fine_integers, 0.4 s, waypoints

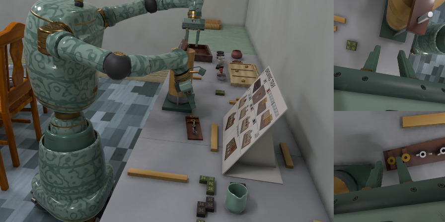R 641 -121 79, 38 6 -92, 15 -99 0, 29. L 600 186 266, 0 -38 -93, -100 0 1, 38. Base. Camera 674 -1311 618, -11 89 -44, 99 14 4
64053,-12146,7909,-30449,-2217,-6033,2918,59992,18622,26575,20110,-20031,3885,3798,0,0,0

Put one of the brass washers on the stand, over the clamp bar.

64164,-12262,2759,-30447,-2225,-6029,2918,60007,18576,26613,20113,-20036,3871,3848,3,8,-2
